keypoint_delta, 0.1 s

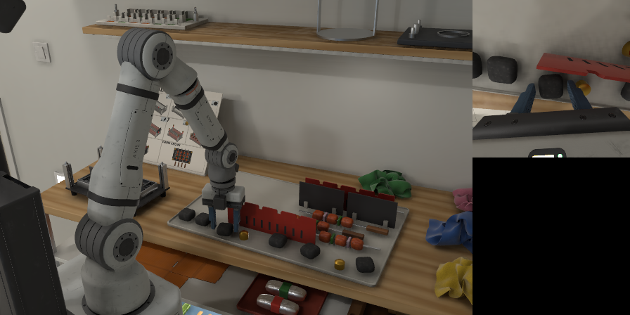R -54 746 1168, 0 100 0, 97 0 -26, 56. Base. Camera 1638, -1 42 91, 100 3 0

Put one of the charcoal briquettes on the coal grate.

R499503500501500501501500501 B500500500
